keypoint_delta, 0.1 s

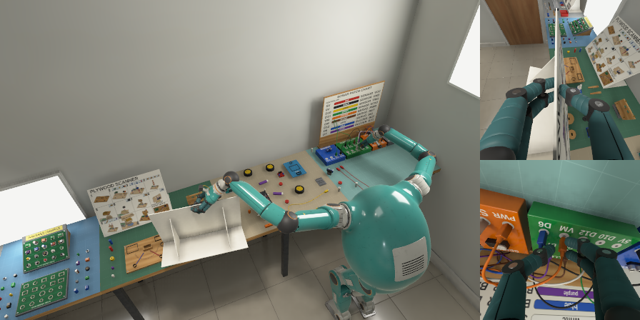R 753 1412 1702, -25 84 49, -82 9 -57, 15, tips 0 -16 146, 12 15 146, -12 16 147. L -301 1089 931, -78 62 -11, -16 -2 99, 0, tips 0 5 145, 12 -11 145, -12 -6 145. Base. Camera 2305, -6 66 75, 100 8 0

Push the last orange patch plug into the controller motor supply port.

R502501500503499502495500497t500499500i500499500m500500500 L501499500t500474483i500521489m500527483 B500500500
